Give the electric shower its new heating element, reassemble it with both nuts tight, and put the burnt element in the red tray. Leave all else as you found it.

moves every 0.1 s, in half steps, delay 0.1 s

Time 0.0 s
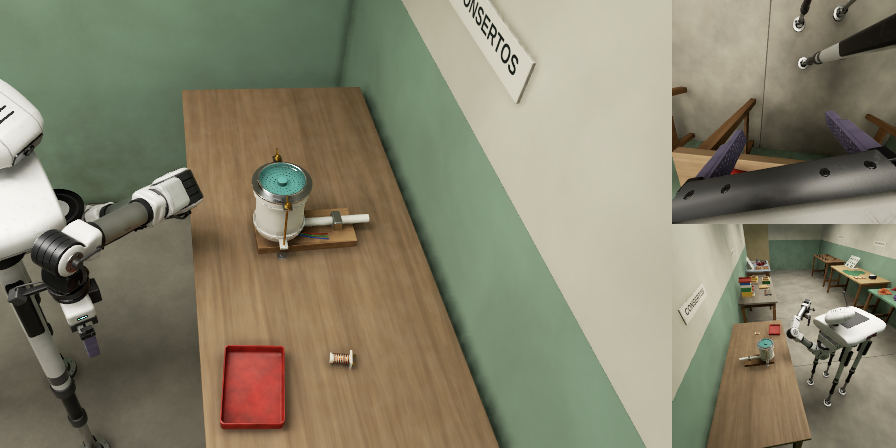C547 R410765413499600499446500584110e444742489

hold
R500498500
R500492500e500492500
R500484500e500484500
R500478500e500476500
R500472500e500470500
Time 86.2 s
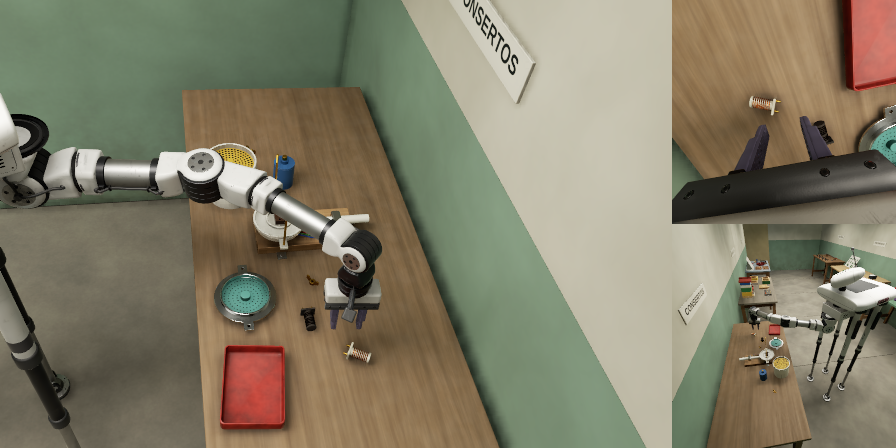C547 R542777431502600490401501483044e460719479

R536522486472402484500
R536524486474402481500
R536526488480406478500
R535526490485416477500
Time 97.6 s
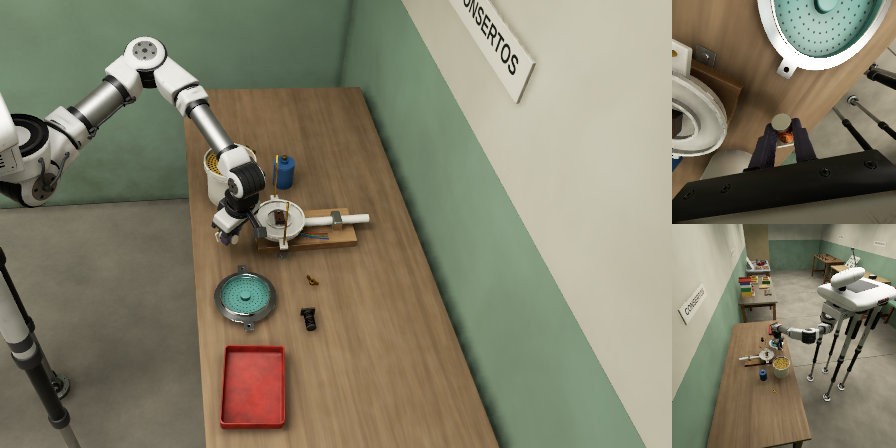C547 R472783495486599510444500417022e418701550

R532464514478468458500
R536464517481470458500
R537466521485470456500
R540468523486470454500
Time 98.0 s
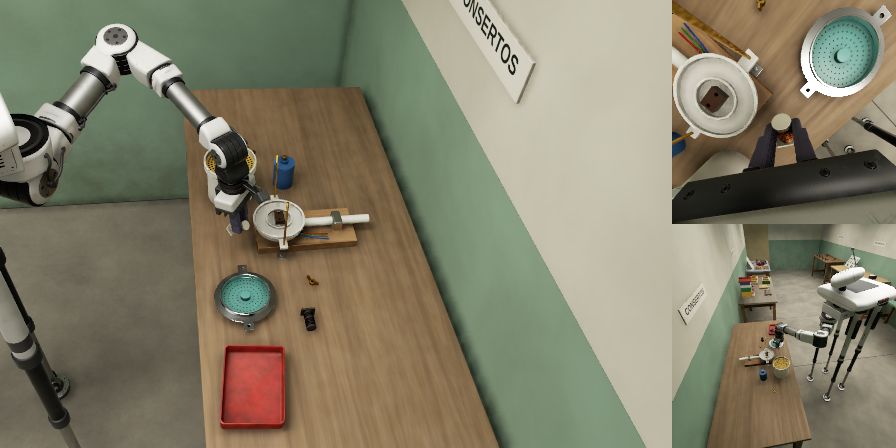C547 R479775498517598494464500407022e401701558

R542470528489470454500
R542470530492470454500
R542470530495470454500
R544472532496470452500
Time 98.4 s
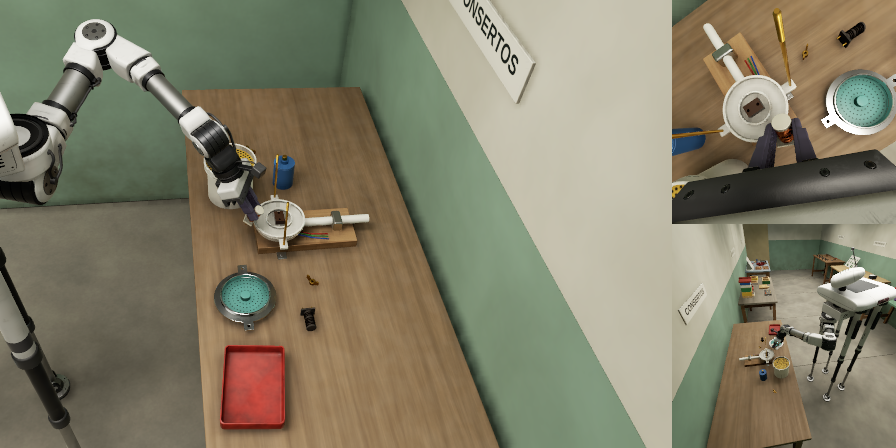C547 R488768504550586494487500401022e389702562

R544476534499470452500
R543482536503470453500
R539500535505472457500
R532520530504476464500
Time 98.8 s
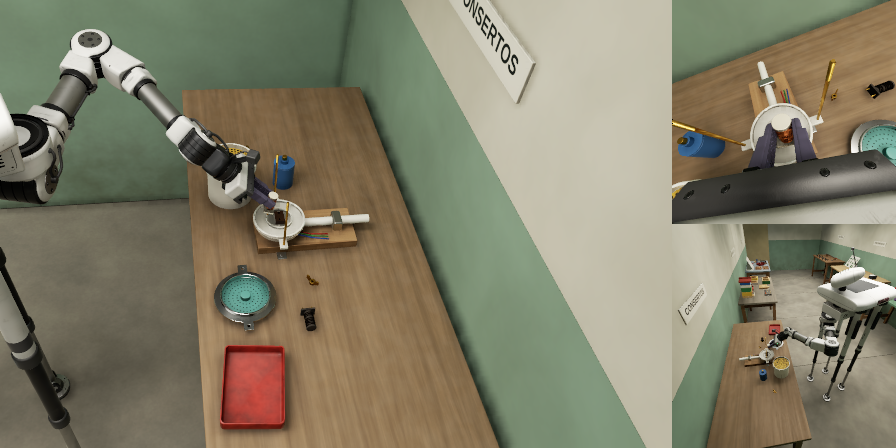C547 R498763512578561509512500401022e385718566

R519534518504486477500
R508538506
R502524501501498498500
R500508500
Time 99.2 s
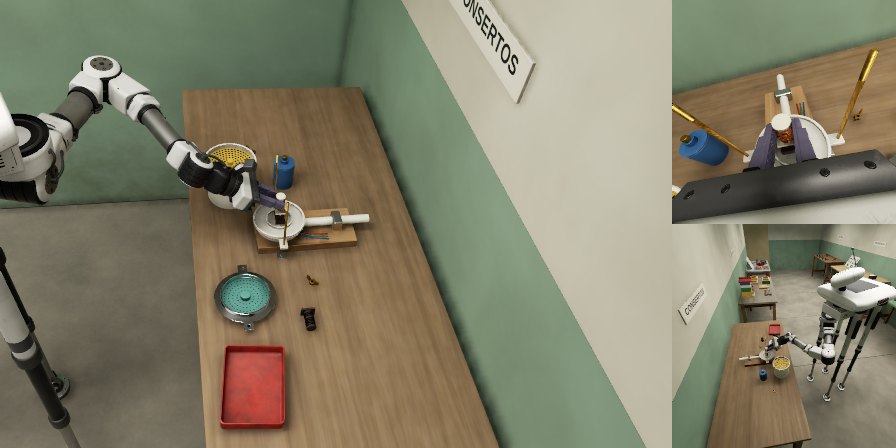C547 R502770515585550517520499402022e386729567

hold
hold
R500500500
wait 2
R500502500
R500504500
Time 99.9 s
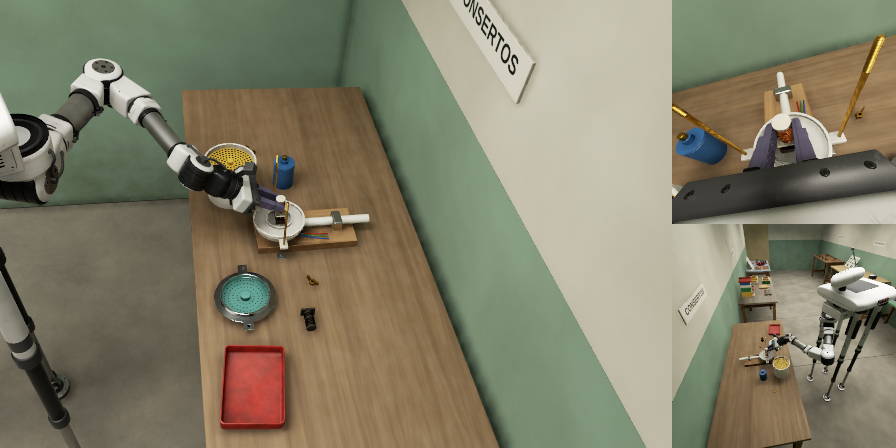C547 R502771515585550518521500402022e387730566

R500506500e499498502
R500508500e499500502
R500508500e499502502
R500508500
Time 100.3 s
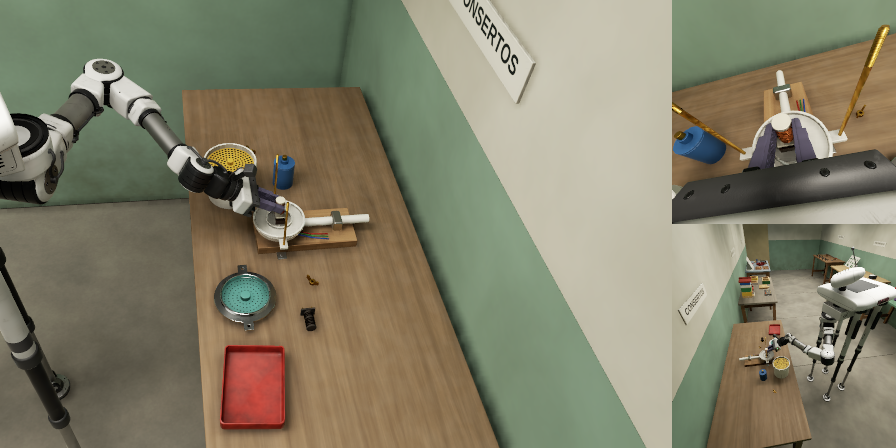C547 R502772515585550518521500402022e387731566

R500508500
R500510500
R500510500
R500510500
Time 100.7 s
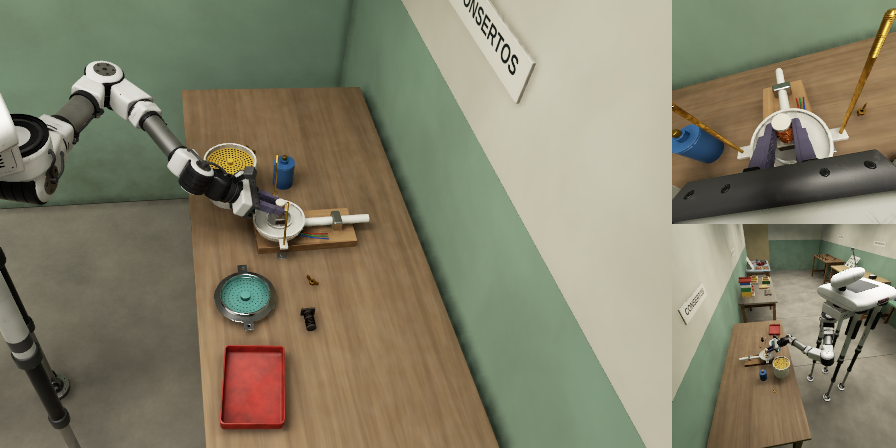C547 R502774515585550518521500402022e387732566

R500508500
hold
R500500500500500500500
hold
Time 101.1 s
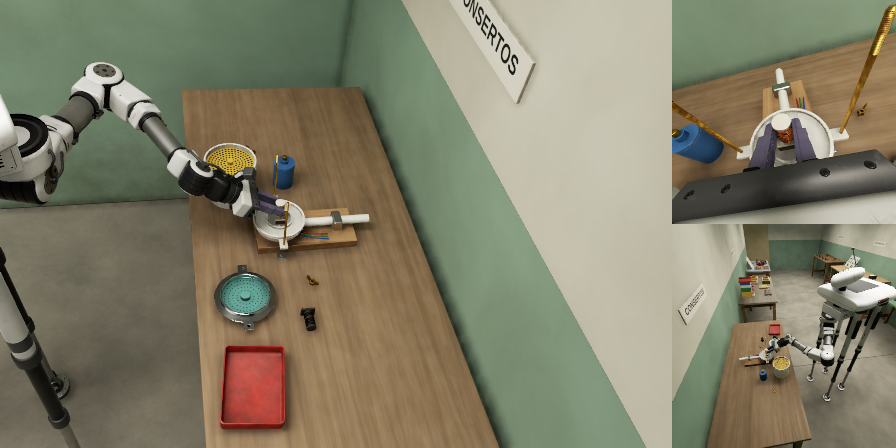C547 R502774515585549518521499402022e387733566

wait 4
R500502500500500500522
hold
hold
hold
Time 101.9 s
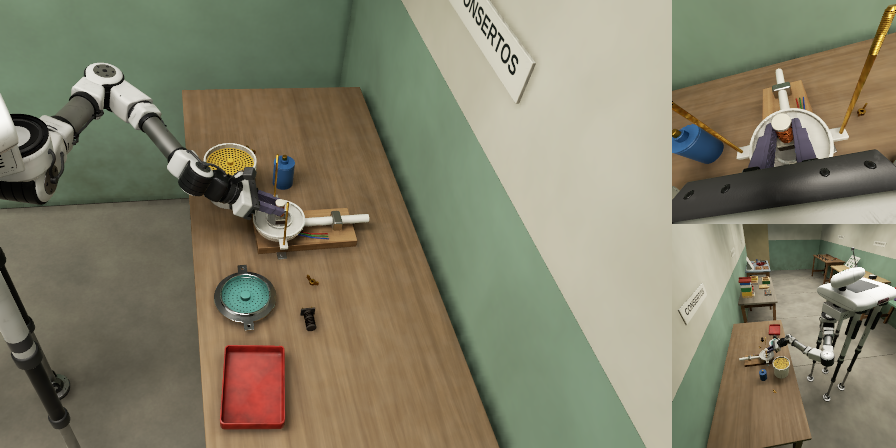C547 R502774515585549518521500402028e387733566

hold
hold
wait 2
R500478500
R500452500
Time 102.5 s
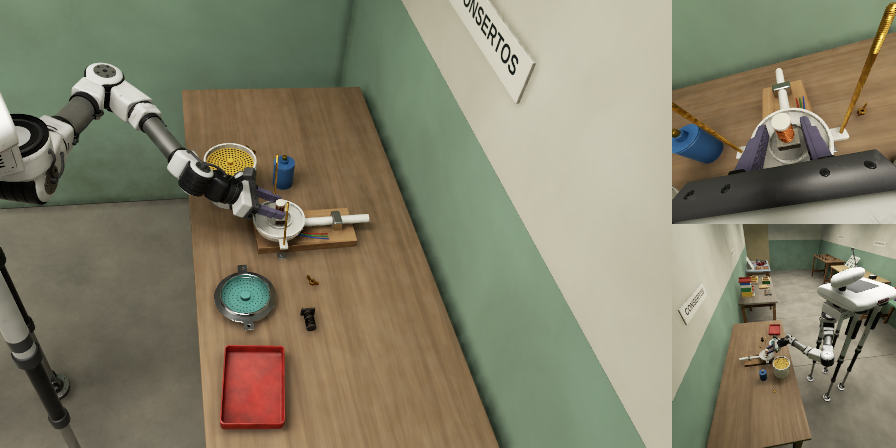C547 R502774515585550518521500402044e387733566

R499426502500500503500
R499410504499500507532e497410497
R499404510496500517500
R500404516495500527500
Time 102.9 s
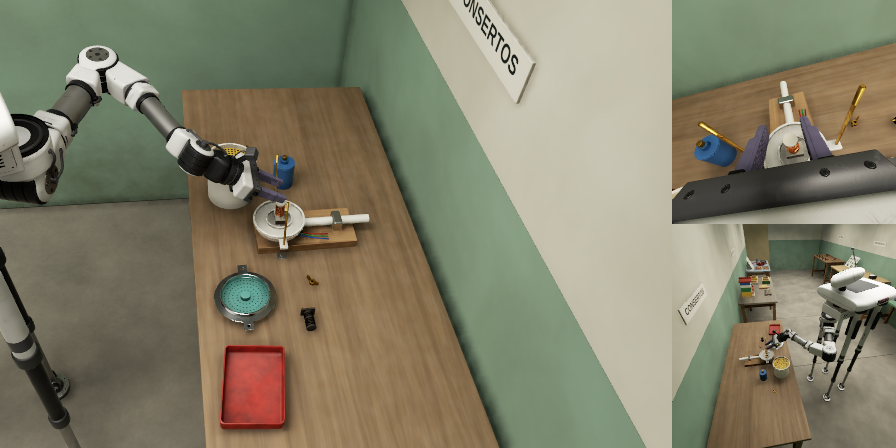C547 R502758516583553517521500402044e386722566

R499408526495500535500
R498416537492498538500
R499430554490498536500e501450483
R502450569490500536500e515500497
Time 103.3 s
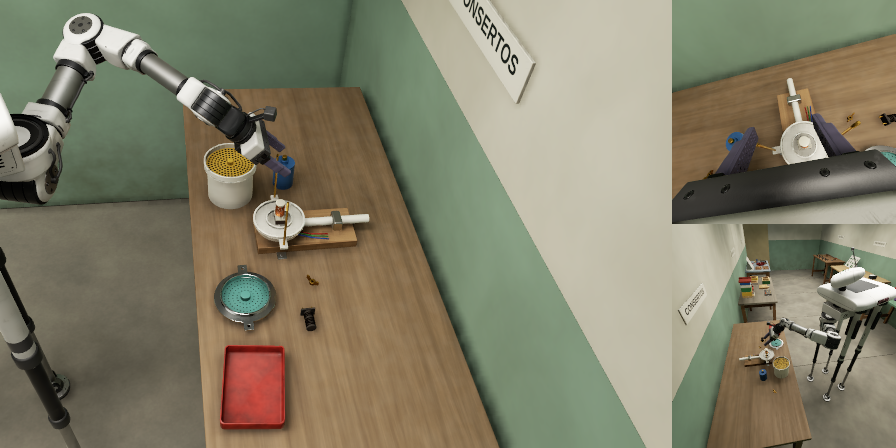C547 R501738522567572515521500402076e385699562

R502482585492502538500e526522503
R503510593492500538500e531518500
R503532596492500538500
R503544593492500538500
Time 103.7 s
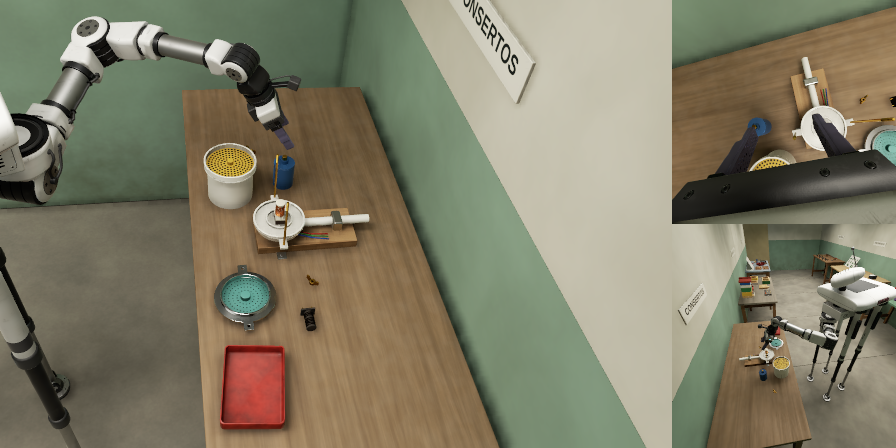C547 R502736541545589509521499402076e389700561

R500558587493500536500
R500568578495500537500
R499580564495498537500
R499588548495498535500
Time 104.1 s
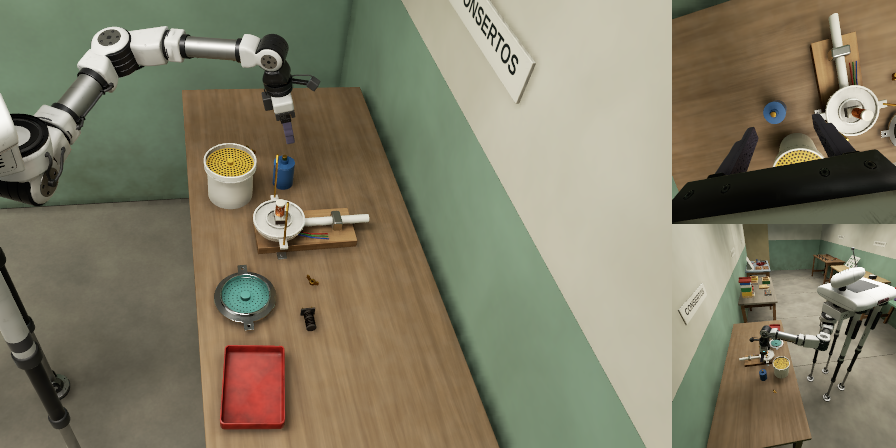C547 R502749558519598503520499402076e400704560

R496594533495500527500e550534487
R496590520497500519500e533532491
R498570509
R500548503500500503500
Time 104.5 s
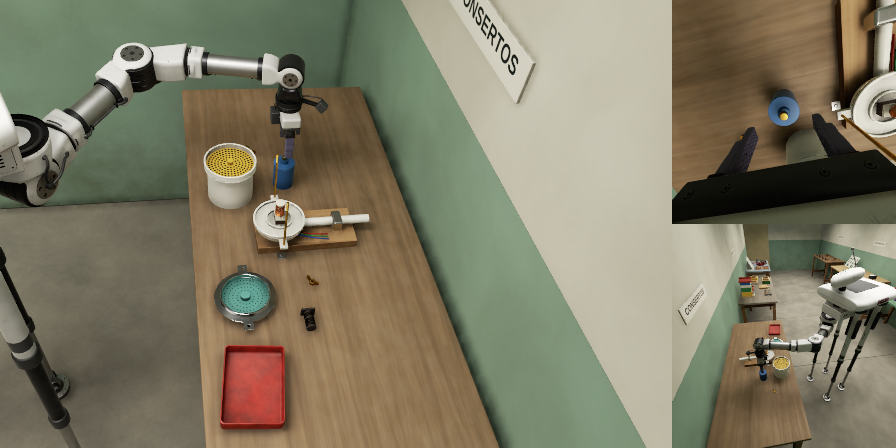C547 R501768564501600500521499402076e410711557

R499524502
hold
hold
hold
hold
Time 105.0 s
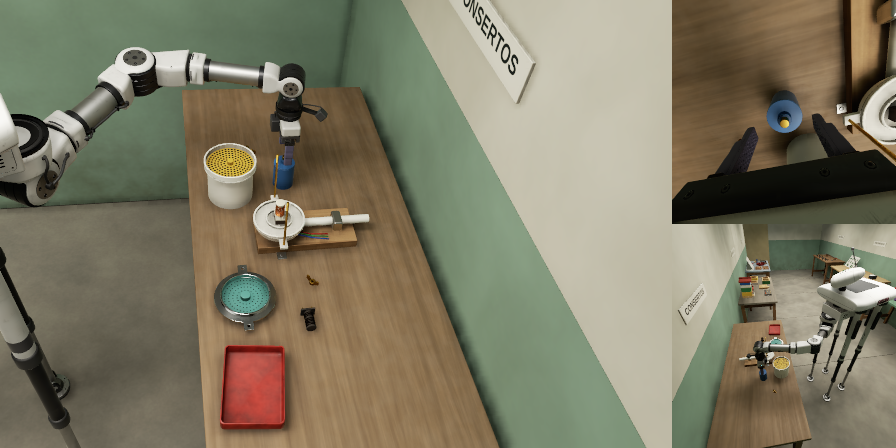C547 R501773565500600500520500402076e411714557

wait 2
R501516498
R500534497
R500548497
R500552500
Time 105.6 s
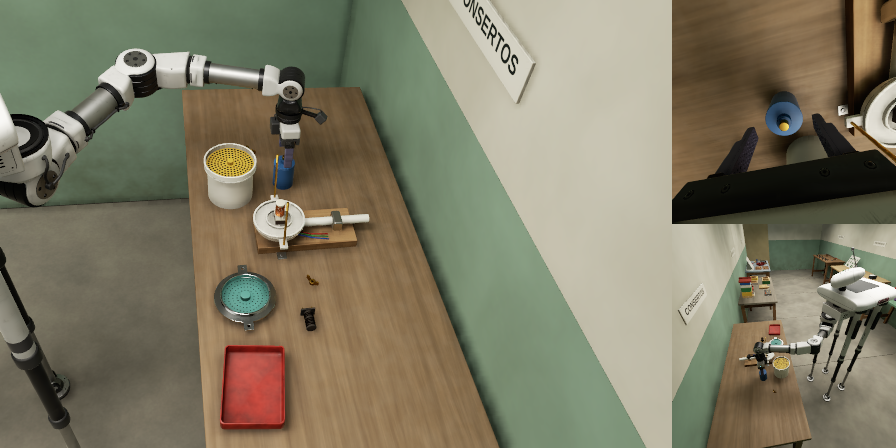C547 R501777564500600500521500402076e411717558

R500546500
R500532500
R500514500
hold
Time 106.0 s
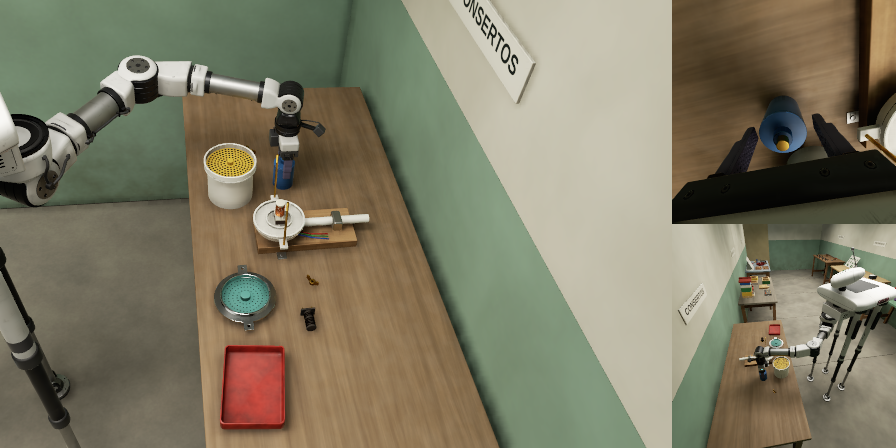C547 R501786564500600500521500402076e411721558

hold
R499500502500500500460
R500500500500500500460
R500500500500500500460
hold
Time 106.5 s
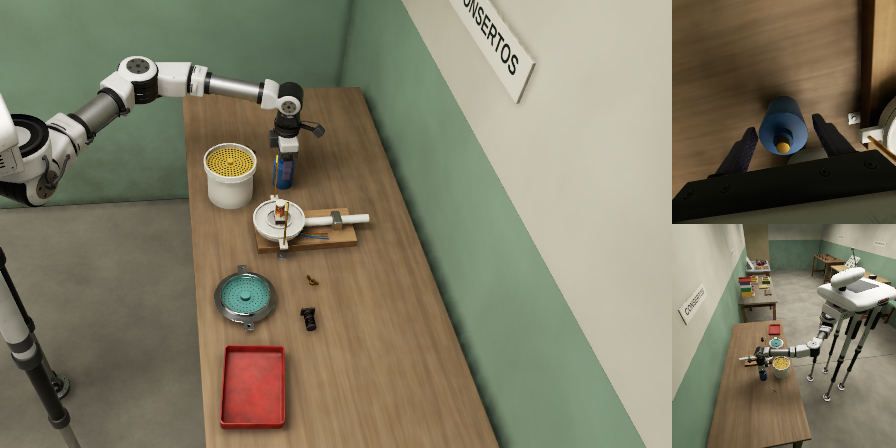C547 R501786564500600500521500402071e411721558

R500500500500500500460
R500500500500500500490
R500500500500500500490
R500500500500500500490
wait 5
R500478500
R500452500
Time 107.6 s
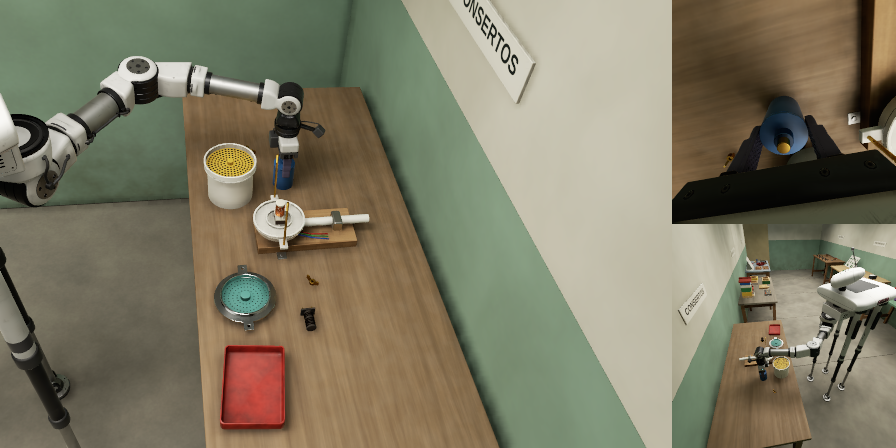C547 R501786564500600500521500402057e411721558

R500422500
R500404497
R501396493
R499394489
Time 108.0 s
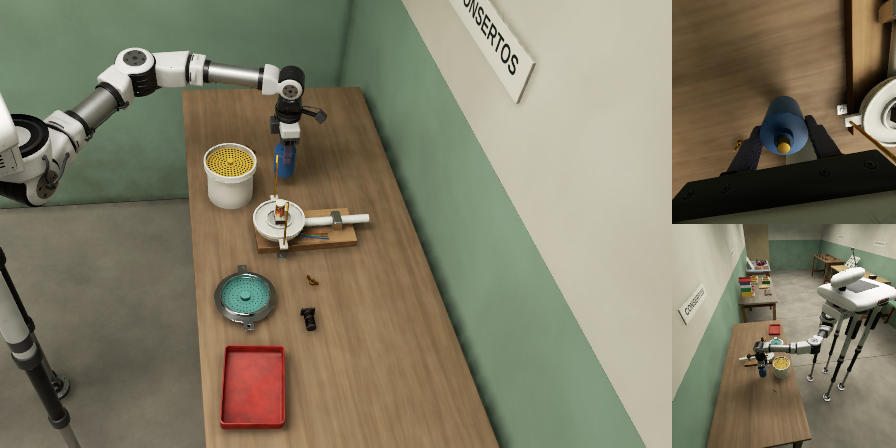C547 R501768564501600500520500402057e411711556

R499394486
R500396482
R500398472
R501402464
